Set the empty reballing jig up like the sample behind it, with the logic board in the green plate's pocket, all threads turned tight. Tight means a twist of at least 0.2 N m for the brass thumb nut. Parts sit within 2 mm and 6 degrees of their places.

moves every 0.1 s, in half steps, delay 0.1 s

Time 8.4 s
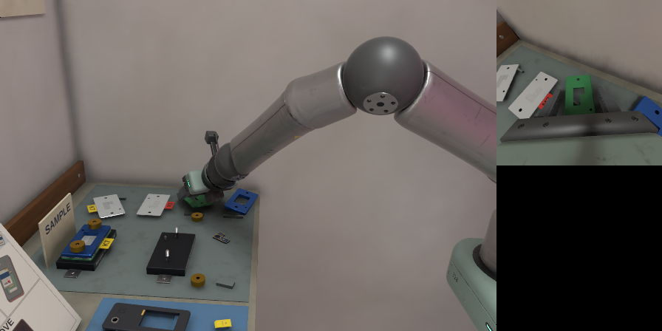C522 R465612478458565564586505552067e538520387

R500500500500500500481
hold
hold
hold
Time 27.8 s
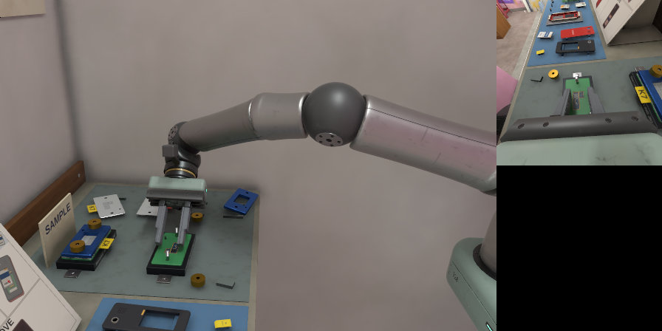C522 R460606417495563422400500506031e529540408

R471480528490536503500
R471488531485552504500
R470494529484564505500
R468498533485570507500e517452479
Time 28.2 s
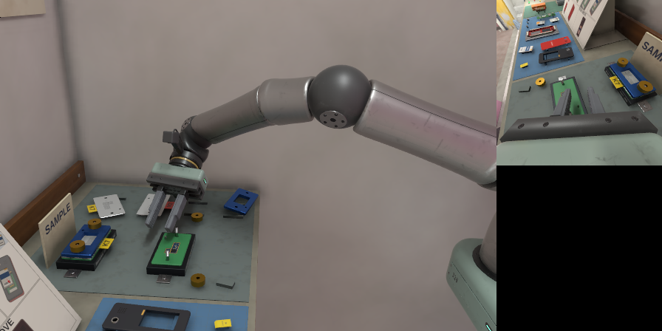C522 R454603423470556423407500536031e532534413

R463500537489570509540e515458473
R460502539493570508540e515462470
R461500541495570507540e514466463
R459498542497572505500e514470456
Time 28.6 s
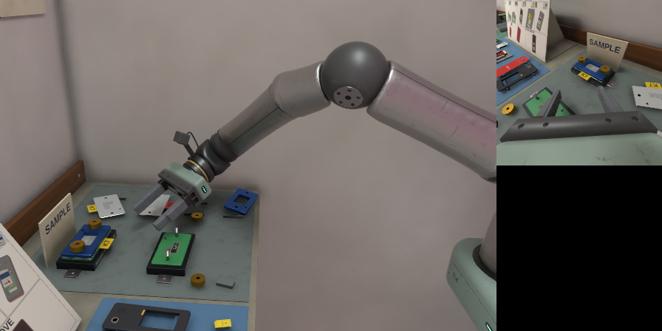C522 R446602432430547446439500579085e535524408

R458500541498572501500e513474449
R461500541500572497500e511482443
R461500541502572493500e508492440
R458500541503572490500e505504442
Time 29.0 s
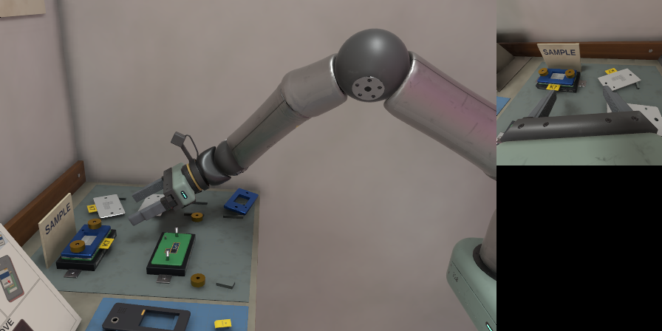C522 R437602441412547490489501599091e538519398

R458498541500570487500e500512454
R459498538496570485500
R460500537495570484500
R465500530492568483500
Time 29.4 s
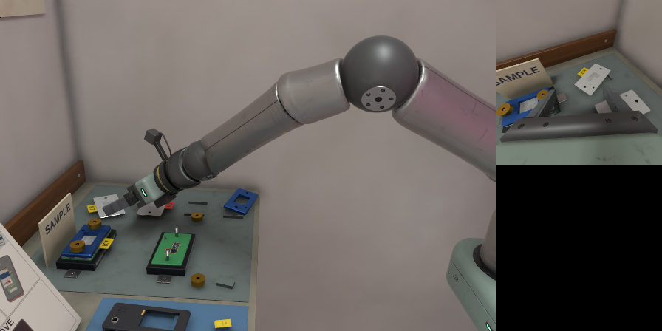C522 R429603450425557534542502591091e538520390

R470498526489566483500e477536574
R470504529489554486500e471562579
R467508539491538492500e469582570
R469520535496518495500e474584551
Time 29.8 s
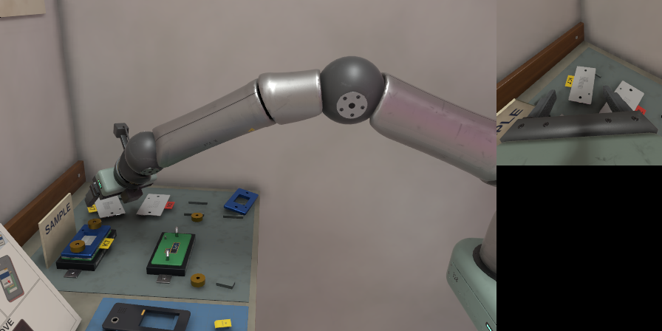C522 R421604456452567556577501564091e533529404

R472524530e481570538
R482516516
hold
R499500498
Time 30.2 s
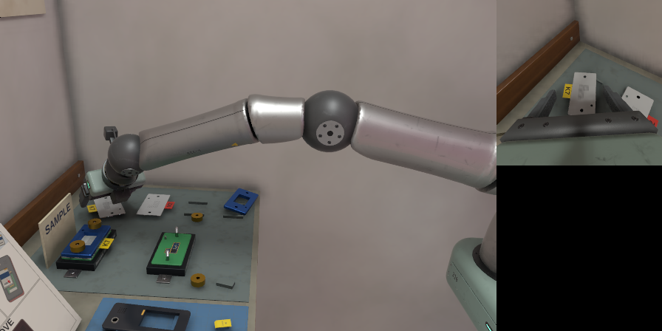C522 R417607462456569558580500560091e529544413

hold
R498502501
R493508508
R490518513500502500500
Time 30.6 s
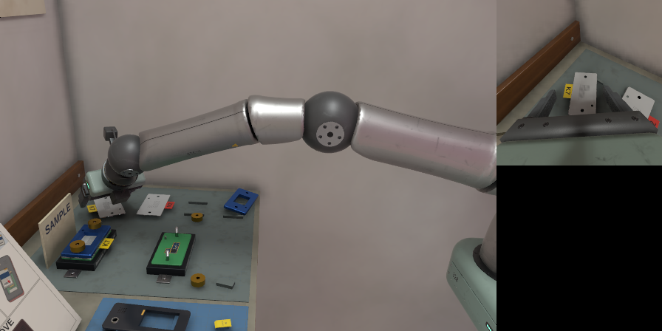C522 R416608462456568558580501560091e529544413

R490520513
R493516508
R495512504
R497512502
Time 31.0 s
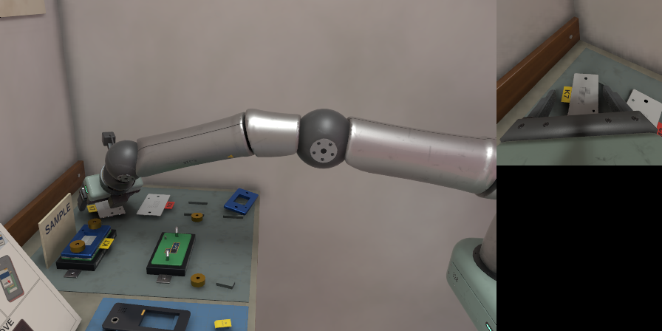C522 R414612464456568558580501559091e527552415

R498508501
hold
hold
R500500500500500500460
R500500500500500500460
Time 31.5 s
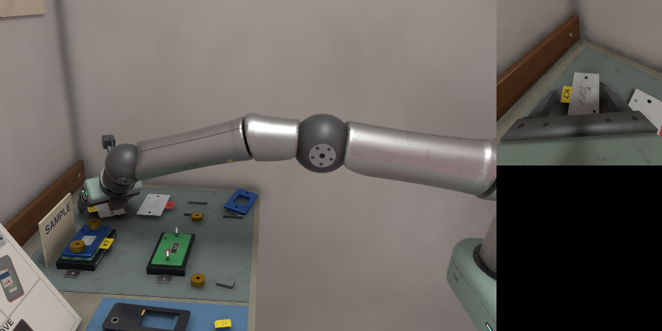C522 R414613464456568558580501560091e527554415

R500500500500500500460
R500500500500500500490
R500500500500500500490
R500500500500500500490
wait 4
R509482495
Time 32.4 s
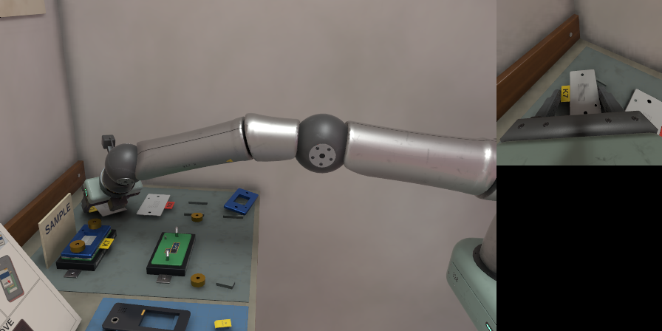C522 R414613464456568558580500559073e527554415

R523466490
R538460480500498500500
R548468477500496500500
R560476470500486500500
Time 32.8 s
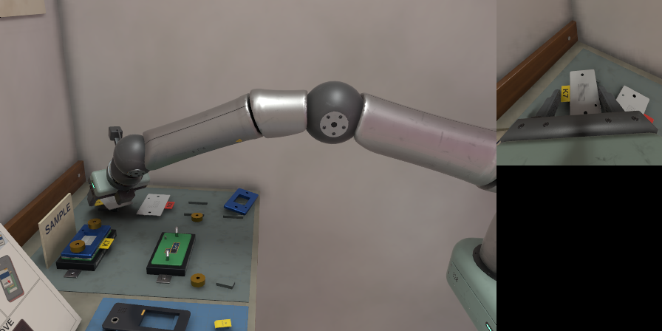C522 R420607461455568558580501561073e530540412

R570486465500476500500
R577494462500464500500
R579498461500452497500
R576500460500444497500
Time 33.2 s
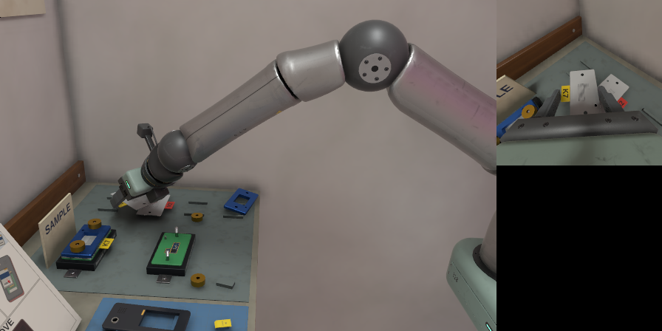C522 R435603454443567547564501577073e539516404

R568500464499442498500e533460451
R559500468499442498500e525472477
R551498475500442500500e520474509
R545498477500442500500
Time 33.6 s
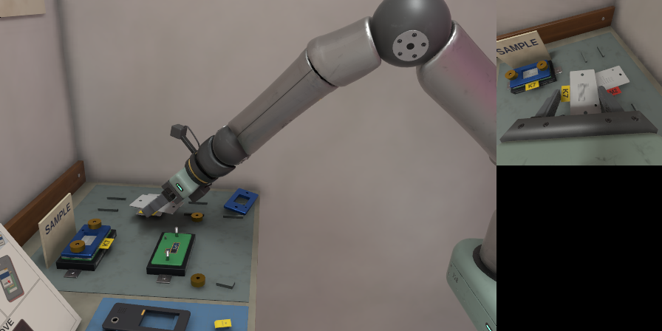C522 R450603446429568518525500597073e547506394

R542500479500442500500
R539500479500442500500
R535500480500442500500
R534498481498440501500
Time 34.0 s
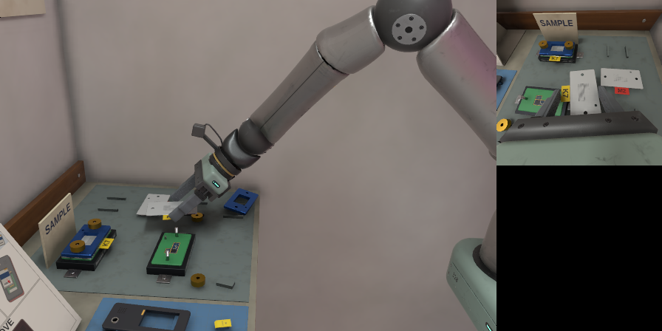C522 R459602441428568486482500598073e550502402

R533498484498440501500e490514539
R532500485500442500500
R529500482500442500500
R529498485498440501500
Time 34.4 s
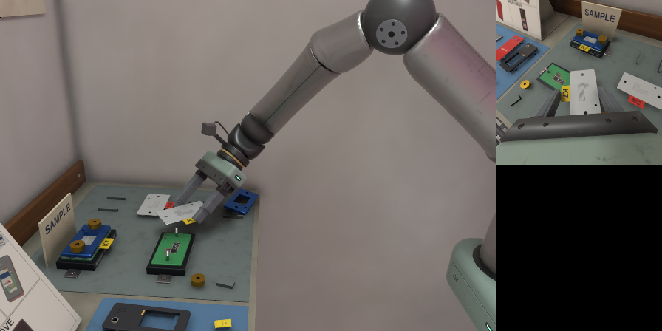C522 R467602437441568456441501581073e549504410

R529498485498440501500
R527500486500442500500
R527500486500444500500e478534520
R524498486498446501500e478534515
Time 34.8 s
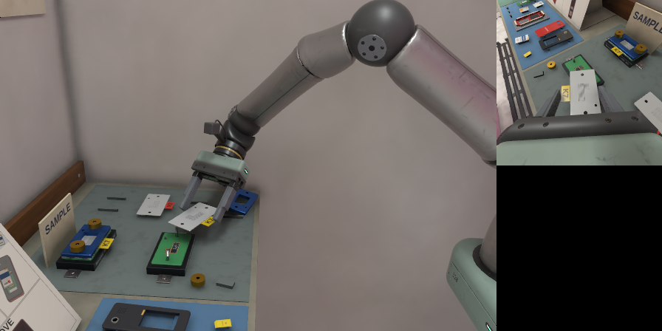C522 R474601434466567435412501547073e545509417

R523498487498450501500
R520498489498456501500
R515500490500464500500
R509500495500476500500
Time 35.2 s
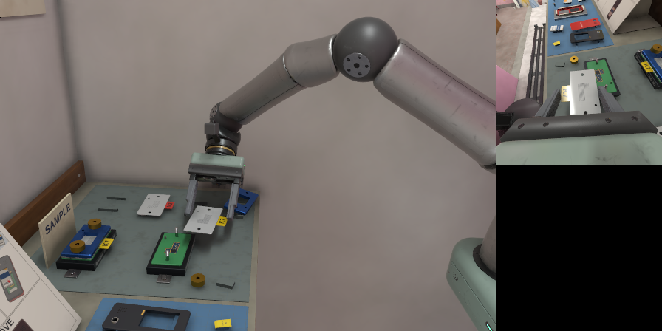C522 R478601431491567426401500512073e541516420

hold
R500500500500498500500
hold
hold
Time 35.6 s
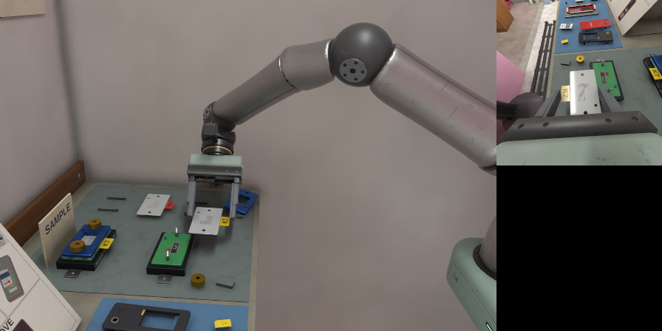C522 R479601431497567426400500504073e540518421

R488500492
R470500478
R451502464
R440504456
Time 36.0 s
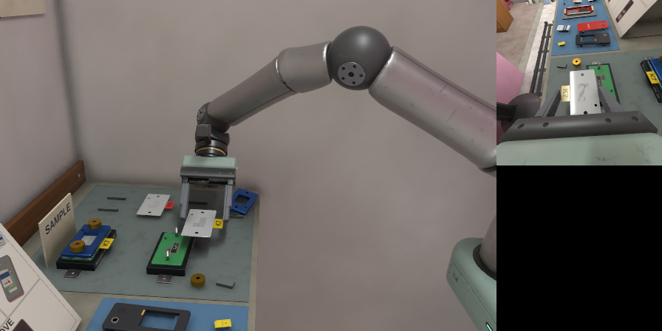C522 R475601427497567426400501504073e539520420

R445506459500502500500
R461510470
R478514485
R491520495
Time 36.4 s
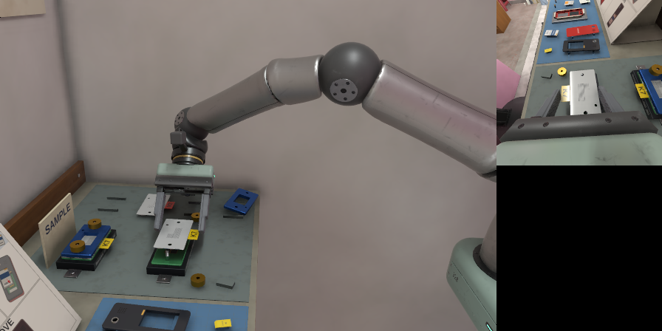C522 R464603419497567426400501505073e536526418

R499518498
hold
hold
hold
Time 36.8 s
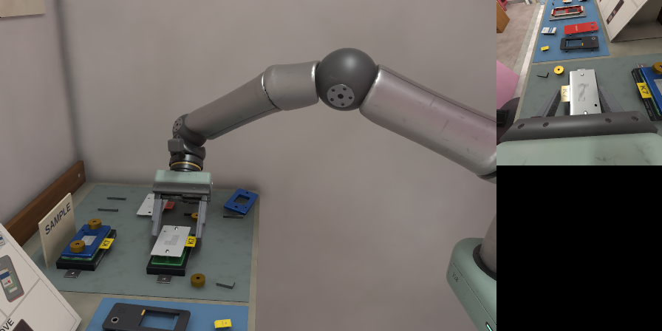C522 R464606419497567426400501505073e535528418

R500502503
R500506503
R501508502
R500508500
R500508500e495508494
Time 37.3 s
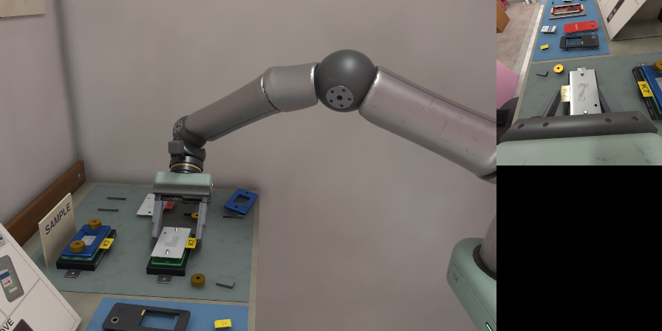C522 R464607419497567426400501505073e535528419

R500508500
R500508500
hold
hold
R502504499
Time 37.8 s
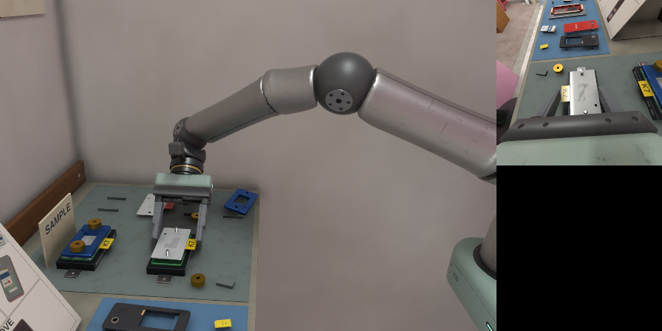C522 R464607419496567425400500505073e534529418

R500500497
hold
R500502497
hold
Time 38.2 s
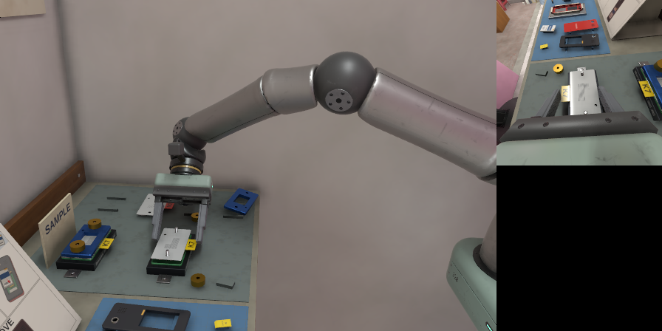C522 R464608419497567426400501505073e534529418

R500502500
hold
hold
hold
R500504500
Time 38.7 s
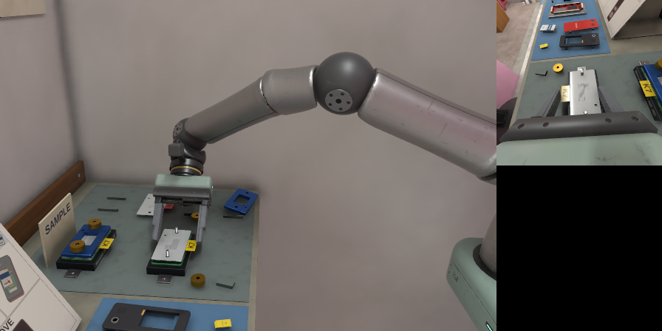C522 R464608419497567426400501505073e534529418

R500508500
R498508501
hold
R500502500
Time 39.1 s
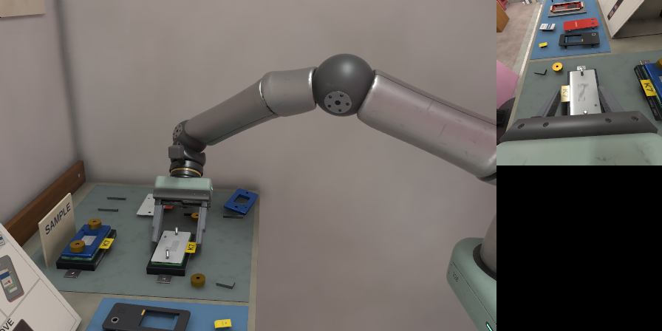C522 R464609419497567426400501505073e534530418

hold
R500500500500500500510
hold
hold
hold
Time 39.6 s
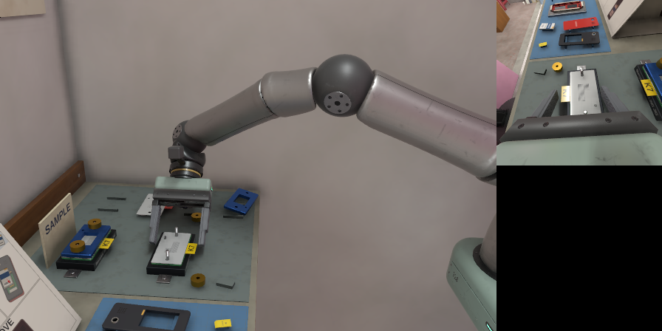C522 R464609419497567426400501505083e534530418

R501496502
R507482509
R513466520500504500500
R518468529502518499500
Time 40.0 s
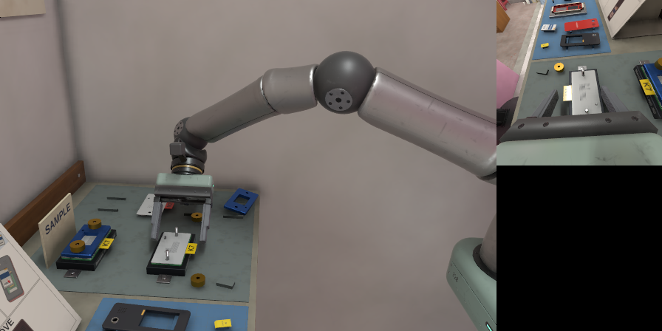C522 R465607421497567426400501505083e534529418

R520478532506534498500
R515486526509550495500
R511494520509562493500e536432459
R512498521509568493500e538436452
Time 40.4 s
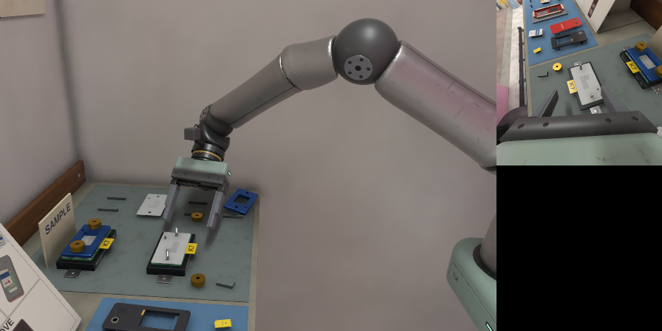C522 R469602427476571433406502535083e540516416

R515498526508570491500
R518498529507570489500
R516500530505568491484
R516500530504568492500
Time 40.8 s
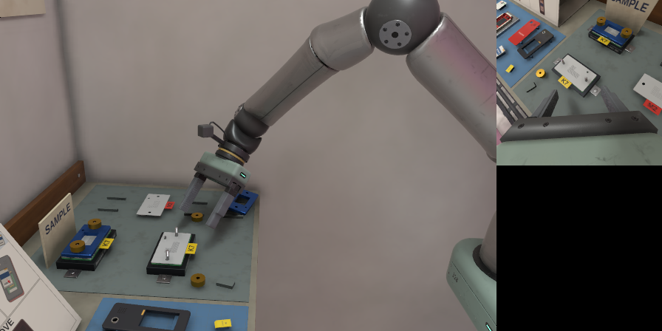C522 R472602433452576457438505578083e549503407

R518498532502570493500e531468458
R516500530501570494500
R516500530499570496500
R518498532496570498500
